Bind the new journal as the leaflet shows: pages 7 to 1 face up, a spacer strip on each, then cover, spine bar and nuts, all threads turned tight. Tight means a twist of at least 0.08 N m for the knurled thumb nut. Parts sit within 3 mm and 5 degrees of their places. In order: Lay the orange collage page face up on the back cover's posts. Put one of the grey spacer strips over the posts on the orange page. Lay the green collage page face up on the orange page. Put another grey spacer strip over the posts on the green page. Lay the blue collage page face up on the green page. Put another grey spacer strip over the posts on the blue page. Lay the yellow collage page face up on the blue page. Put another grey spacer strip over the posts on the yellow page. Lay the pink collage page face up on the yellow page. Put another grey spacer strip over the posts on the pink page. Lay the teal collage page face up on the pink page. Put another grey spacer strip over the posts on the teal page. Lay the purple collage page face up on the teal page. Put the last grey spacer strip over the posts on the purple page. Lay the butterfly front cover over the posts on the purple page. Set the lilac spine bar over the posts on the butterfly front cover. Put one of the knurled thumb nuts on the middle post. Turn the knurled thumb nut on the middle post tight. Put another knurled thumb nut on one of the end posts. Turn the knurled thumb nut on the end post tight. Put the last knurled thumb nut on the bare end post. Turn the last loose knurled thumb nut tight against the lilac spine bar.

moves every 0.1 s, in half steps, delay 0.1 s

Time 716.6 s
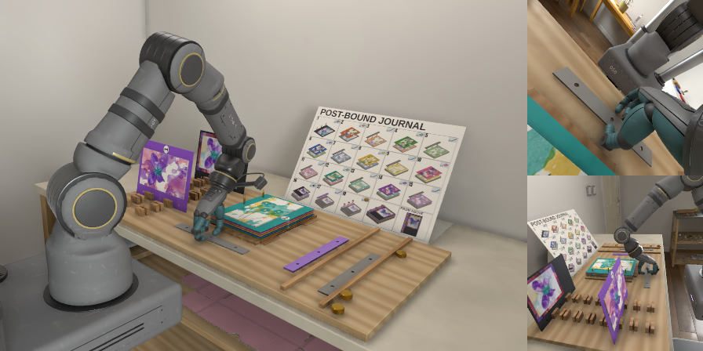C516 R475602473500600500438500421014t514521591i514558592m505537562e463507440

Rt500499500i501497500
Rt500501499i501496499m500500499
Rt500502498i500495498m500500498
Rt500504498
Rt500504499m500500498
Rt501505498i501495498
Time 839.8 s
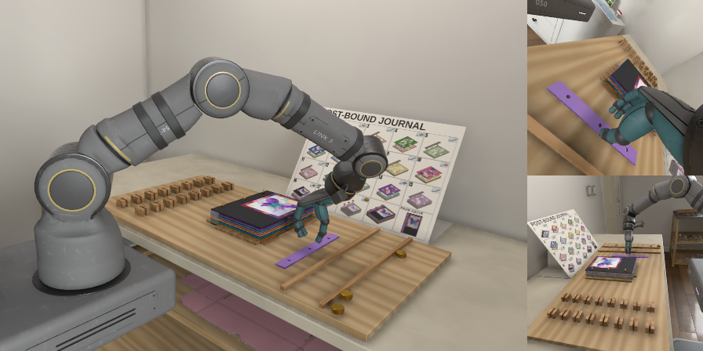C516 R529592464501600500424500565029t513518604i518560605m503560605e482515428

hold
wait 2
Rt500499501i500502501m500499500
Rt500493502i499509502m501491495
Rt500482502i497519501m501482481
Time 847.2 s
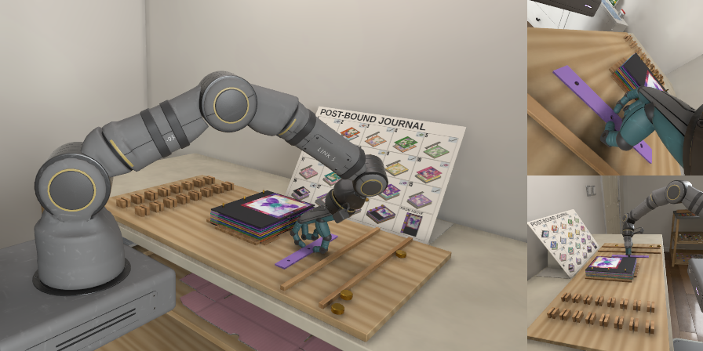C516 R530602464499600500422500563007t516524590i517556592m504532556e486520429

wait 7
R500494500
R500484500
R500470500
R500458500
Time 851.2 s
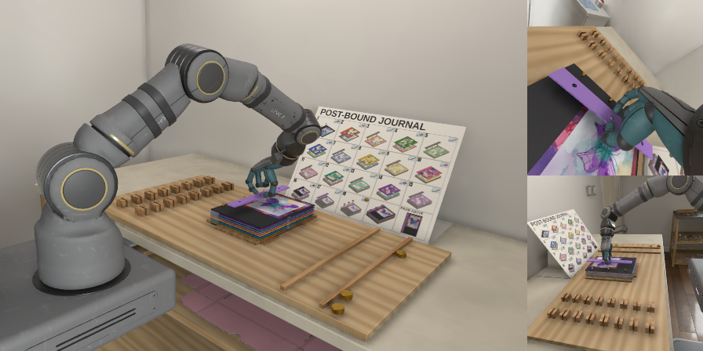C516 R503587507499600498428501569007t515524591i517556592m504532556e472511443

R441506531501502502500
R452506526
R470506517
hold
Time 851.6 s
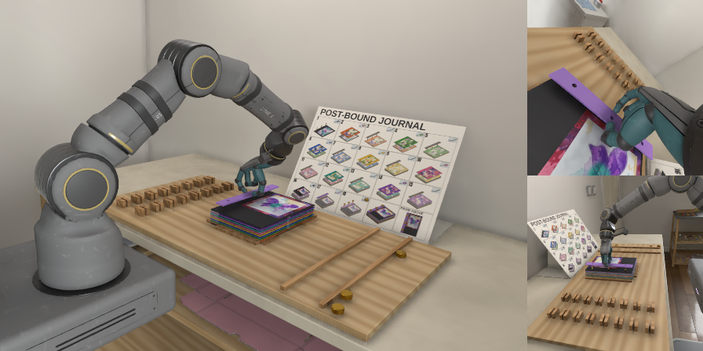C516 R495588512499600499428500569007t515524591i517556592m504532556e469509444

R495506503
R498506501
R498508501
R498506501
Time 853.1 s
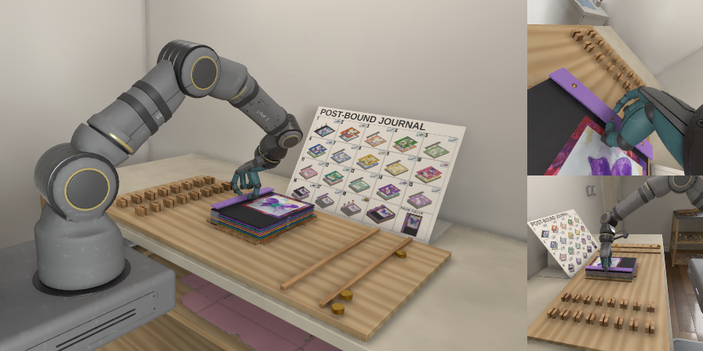C516 R493591513498600499428500570007t515524591i517556592m504532556e468509445

hold
hold
hold
R500500500t501508497i500492497
Rt500500501i500499500
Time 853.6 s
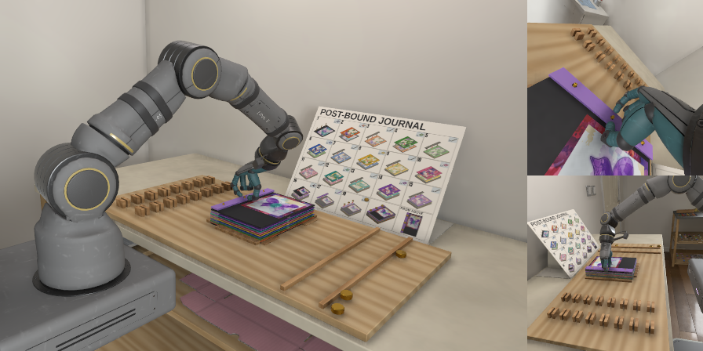C516 R493592513498600499428500570007t515524591i517556592m504532556e469510445

Rt500499500i500501500
Rt500498500i500502500
Rt500497500i500503500
Rt499495500i499504500m501502503
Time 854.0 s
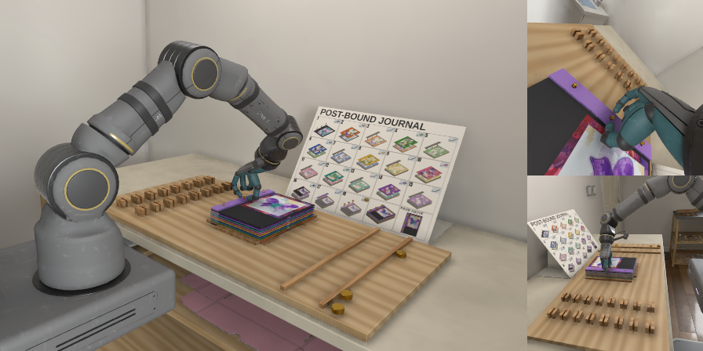C516 R493592513498600499428500570009t515523591i517557592m504532556e469510445

Ri498503500m501503505
Rm501503505
Ri498500500m500502503
Rm500502502
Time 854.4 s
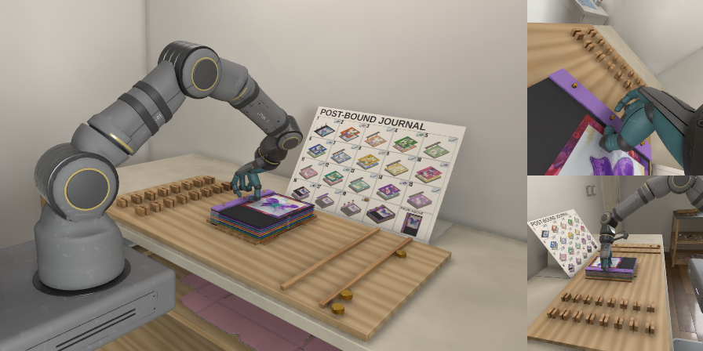C516 R493592513498600499428500570016t514519591i515560592m505535561e469510445

R500494500
R500486500
R500474500
R502464499
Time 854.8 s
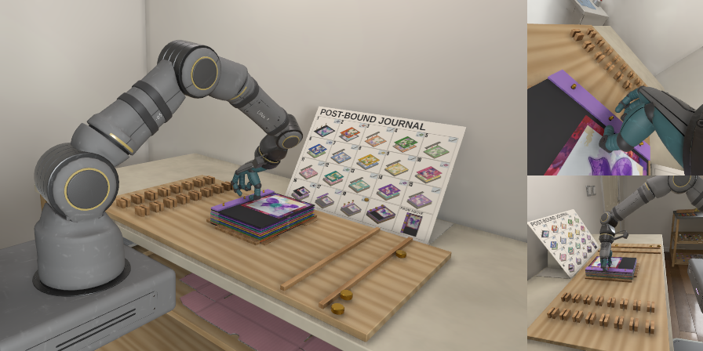C516 R493591513498600499428500570017t514519591i514560592m505536562e469509445

R502466499
R502476499
hold
hold
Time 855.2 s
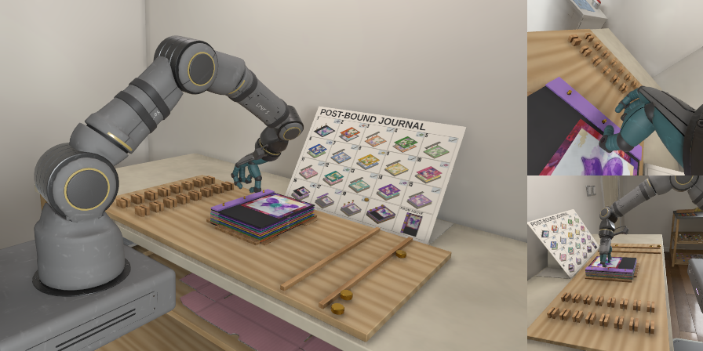C516 R493586513499600499428500570017t514519591i514560592m505536562e467508444

hold
hold
R519494452500486500500t500499500i500501500
R537490405500472500500
R552486367500460500500
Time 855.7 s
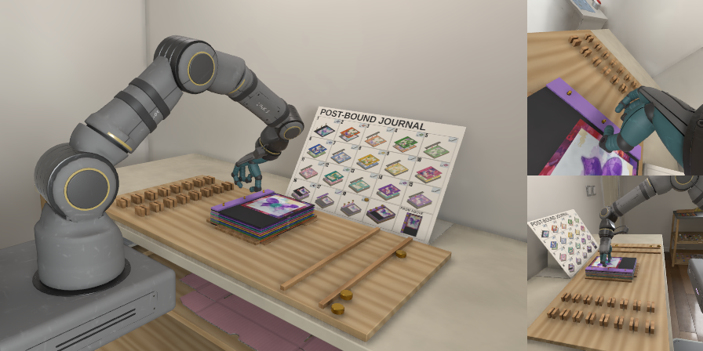C516 R494586512499600499427500568017t514518591i514560592m505536562e467507444

R557486352500454500500
R559488348500454500500
R561488347500454500500
R560492345500454500500
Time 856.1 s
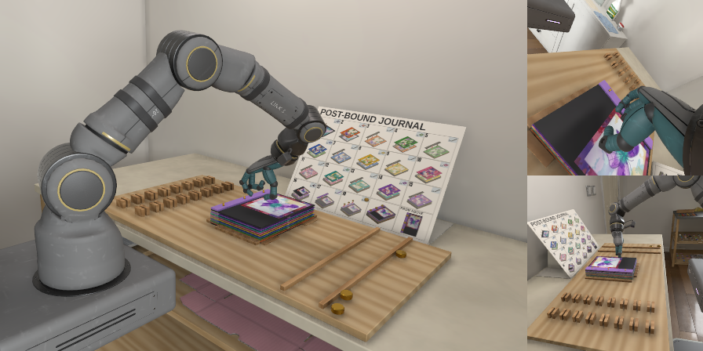C516 R502584490499600499414500550018t514518591i514561592m505536562e470505436

R560494345498452501500
R560498345498452501500
R561500347498452501500
R560504345498452501500
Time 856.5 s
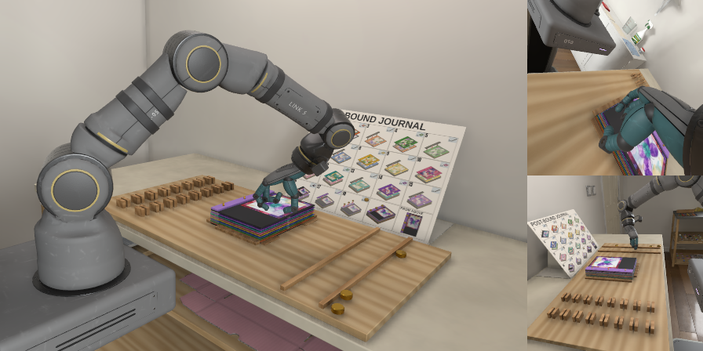C516 R512583465500600500404500527018t514518591i514561592m505536562e474505429

R560510345500452500500
R558516346500454500500
R559520348498454501500e538530430
R558526349498452501500e545546385
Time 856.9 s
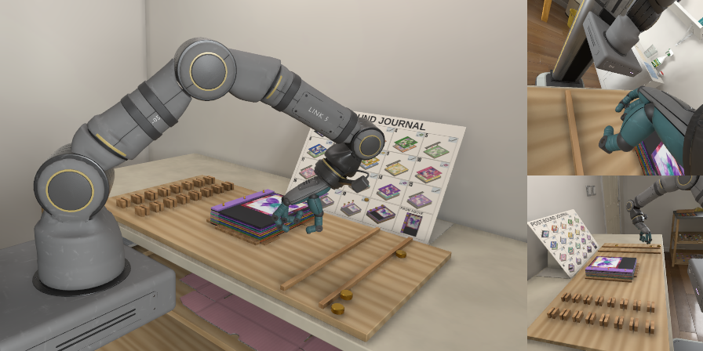C516 R521584441500600500400500501018t514518591i514561592m505536562e478508423

R559530351498452501500e546570347
R555544360502458499500e542594340
R551554379502466496500e533616351
R537544417501478494500e518596395
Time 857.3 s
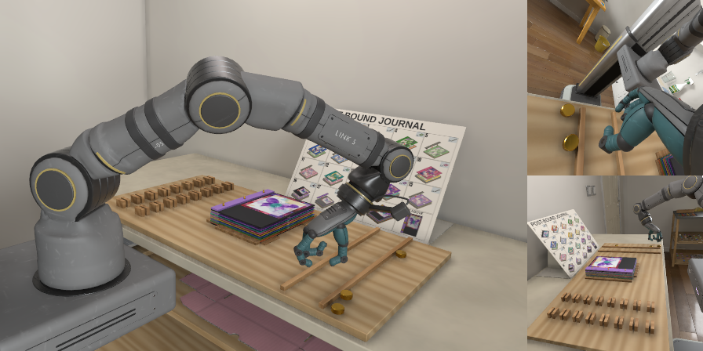C516 R530589418497600499403497475018t514518591i514561592m505536562e486518404

R522526453
hold
hold
R502500499
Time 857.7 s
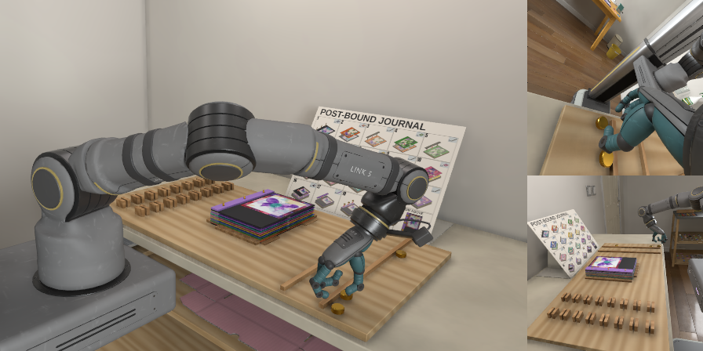C516 R534595407499600500406499466018t514518591i514561592m505536562e488530391

hold
hold
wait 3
R501516502
R501532502
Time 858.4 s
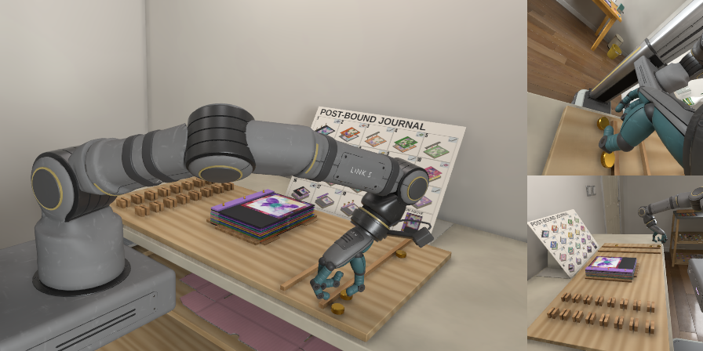C516 R534595407500600500406500466018t514518591i514561592m505536562e488530390

R501538502
R501534502
R501522502
hold
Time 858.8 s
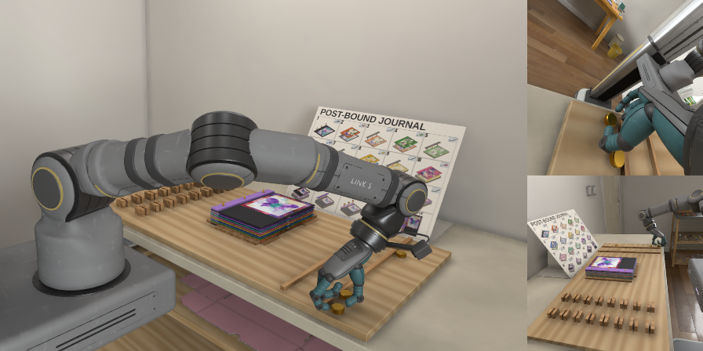C516 R535600407500600500406500466018t514518591i514561592m505536562e489532391

hold
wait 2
Rt501505500i501495500
hold
Ri500495500
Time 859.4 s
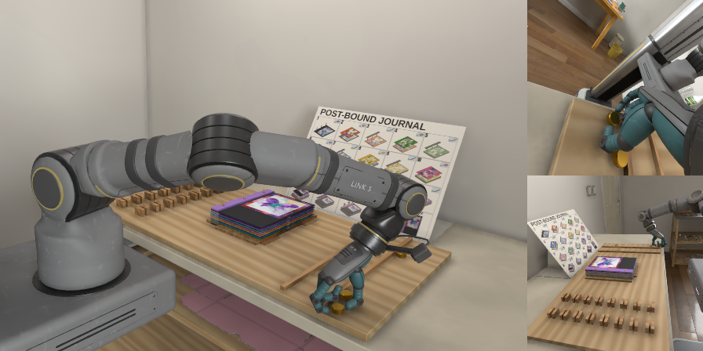C516 R535601407500600500406500466017t514519591i514560592m505536562e489533391

Ri500495500
Rt500501500i500496500
Rt500502500
Rt500501498i501496498
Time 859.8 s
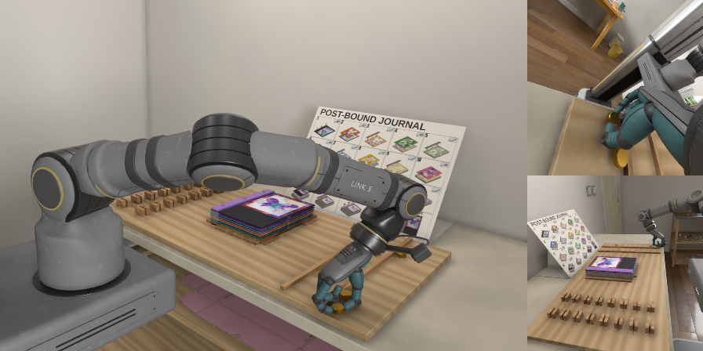C516 R535601407500600500406500466010t515523591i515554592m505536562e489533391

Rt500509495i502489494m500500498
Rt502517492i504483490m500500497
Rt502518492i504483490
Rt502519491i504482490m500500497
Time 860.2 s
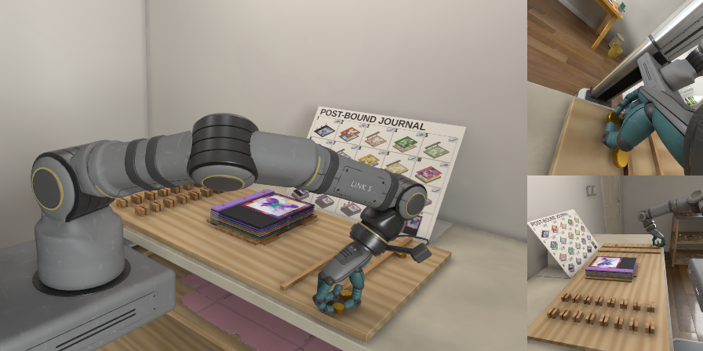C516 R535601407500600500406500466008t515524590i515552591m505536560e489533391

Rt502518491i504483490
Rt501516492i503484491m500500497
Rt501514494i503486492
Rt500512495i502487493m500500497
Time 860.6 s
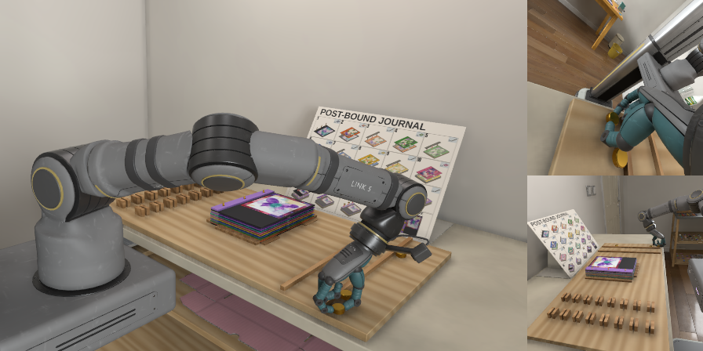C516 R535601407500600500406500466008t515524591i515552592m505537557e489533391

Rt500510495i502489494
R500498500t500509496i502490495m500500498
R500488500t500508496i502491495m500501498
R500474500
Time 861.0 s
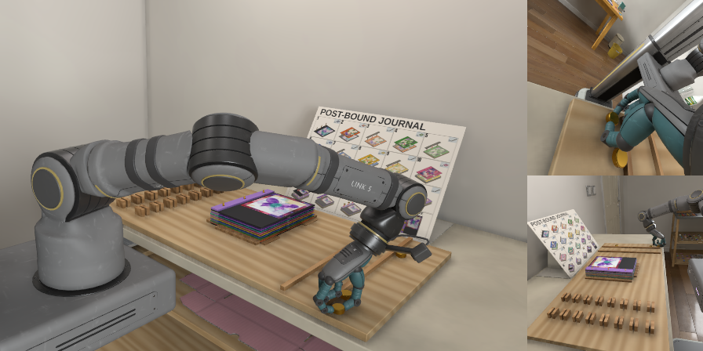C516 R535601407500600500406500466008t515524591i515552592m505537554e489533391

R498450501t500507497
R499428506i501491496e489474498
R490406525500504500500
R480396553500510500500
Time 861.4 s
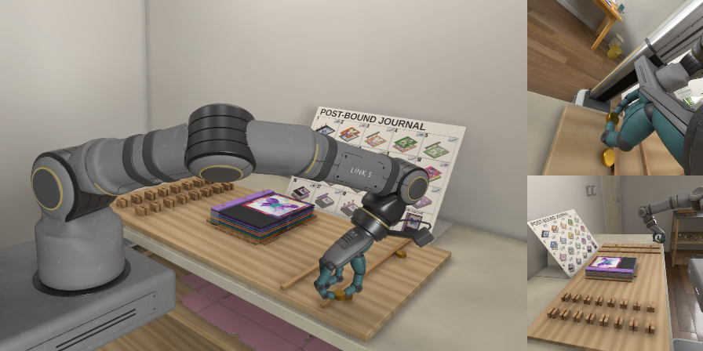C516 R535595407500600500406500466008t515524591i515552592m505538553e488530391

R465414594500518500500
R452440626501524502500
R445462647501526502500
R441470657501528502500t500506498i502492496
